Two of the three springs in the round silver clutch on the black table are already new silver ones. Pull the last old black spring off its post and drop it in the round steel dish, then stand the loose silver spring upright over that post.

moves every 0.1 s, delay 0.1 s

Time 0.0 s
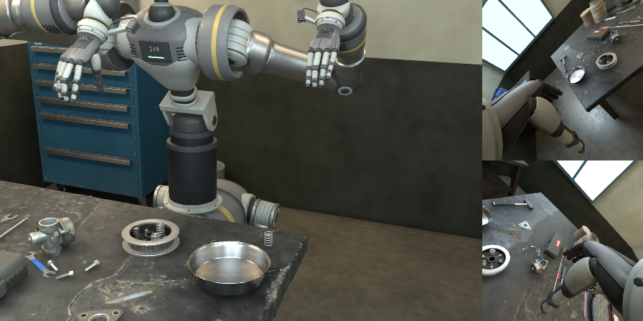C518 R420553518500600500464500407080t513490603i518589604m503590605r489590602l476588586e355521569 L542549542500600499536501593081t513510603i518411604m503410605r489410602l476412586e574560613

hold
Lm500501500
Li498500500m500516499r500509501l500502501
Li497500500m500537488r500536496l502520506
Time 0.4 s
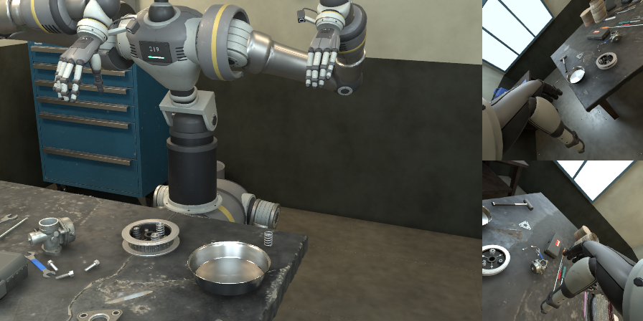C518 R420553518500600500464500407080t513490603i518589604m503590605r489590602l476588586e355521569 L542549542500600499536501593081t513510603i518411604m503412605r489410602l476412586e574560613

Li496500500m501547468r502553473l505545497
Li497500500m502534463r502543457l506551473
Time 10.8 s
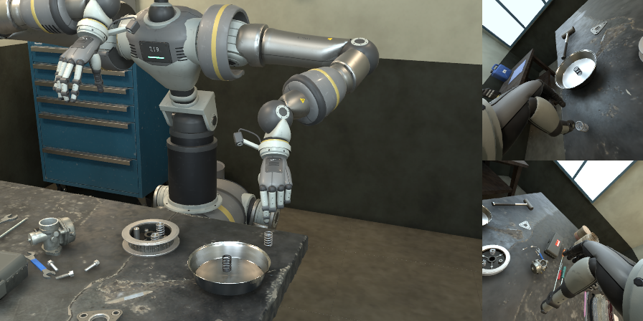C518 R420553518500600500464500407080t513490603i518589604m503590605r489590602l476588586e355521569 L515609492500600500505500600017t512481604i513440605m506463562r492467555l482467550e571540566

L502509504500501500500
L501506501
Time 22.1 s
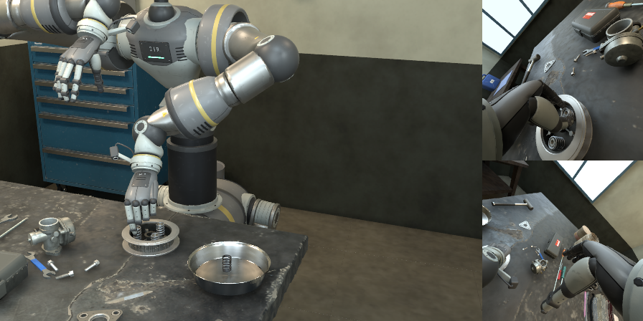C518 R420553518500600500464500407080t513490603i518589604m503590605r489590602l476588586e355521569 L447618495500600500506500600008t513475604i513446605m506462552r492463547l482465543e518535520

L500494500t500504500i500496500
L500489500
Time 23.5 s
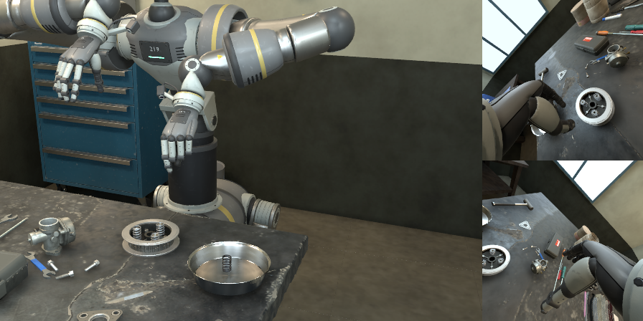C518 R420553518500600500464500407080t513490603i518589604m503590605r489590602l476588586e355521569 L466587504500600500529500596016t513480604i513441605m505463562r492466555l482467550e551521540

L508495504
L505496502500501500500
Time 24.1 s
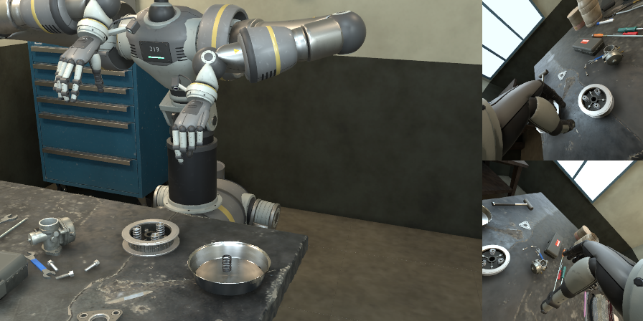C518 R420553518500600500464500407080t513490603i518589604m503590605r489590602l476588586e355521569 L472583507500600500535500594016t513480604i513441605m505463562r492466555l482467550e557523546

hold
hold
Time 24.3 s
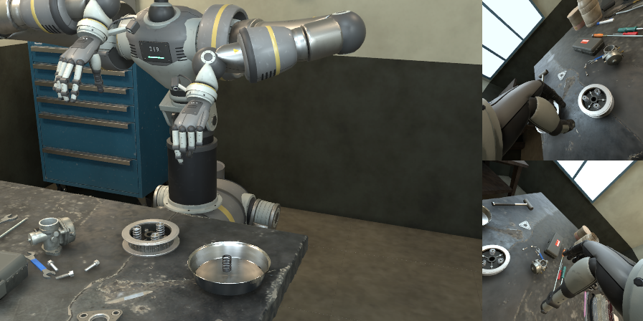C518 R420553518500600500464500407080t513490603i518589604m503590605r489590602l476588586e355521569 L472583507500600500535500594016t513480604i513441605m505463562r492466555l482467550e557523546

hold
hold
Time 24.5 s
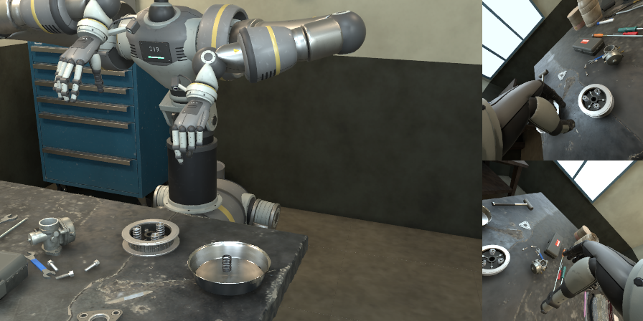C518 R420553518500600500464500407080t513490603i518589604m503590605r489590602l476588586e355521569 L472583507500600500535500594016t513480604i513441605m505463562r492466555l482467550e557523546

hold
hold
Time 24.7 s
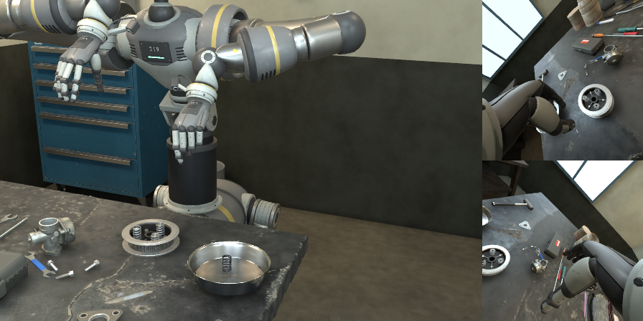C518 R420553518500600500464500407080t513490603i518589604m503590605r489590602l476588586e355521569 L472583507500600500535500594016t513480604i513441605m505463562r492466555l482467550e557523546

done
